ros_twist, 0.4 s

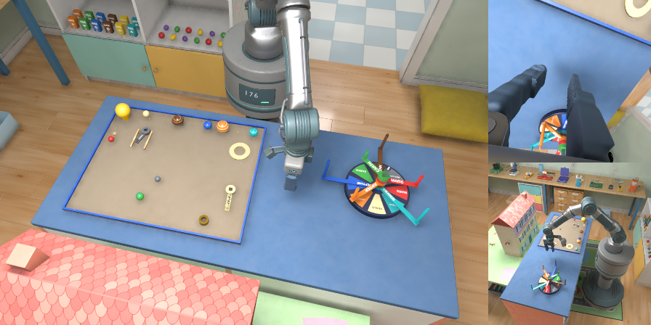R 576 192 120, -11 1 -99, -99 -1 11, 40. Base. Camera 1154 190 1009, -54 -14 -83, -22 97 -1

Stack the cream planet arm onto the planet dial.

twist: {linear: {x: 0.031, y: -0.134, z: -0.040}, angular: {x: -0.01, y: -0.01, z: -1.11}}
gripper: {position: 0.040}
cmd_vel: {linear: {x: 0.000, y: 0.000}, angular: {z: 0.000}}
